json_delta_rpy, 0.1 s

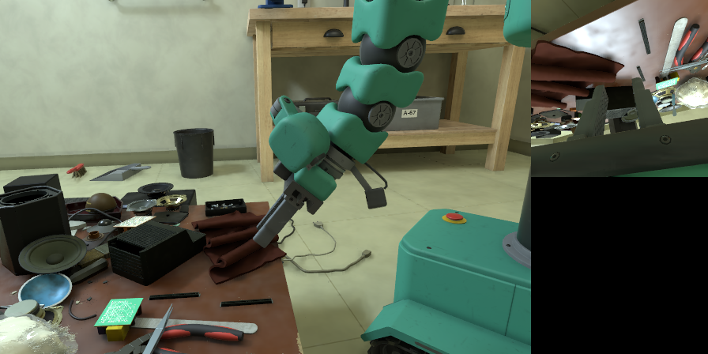R 343 405 83, 48 40 -78, -59 81 5, 30. Camera 57 726 286, 64 -72 -28, -76 -65 -3

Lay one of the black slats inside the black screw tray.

{"arm": {"position": {"x": -12.2, "y": 6.0, "z": -8.0}, "rotation": {"roll": 0.7, "pitch": -2.3, "yaw": 2.1}}}
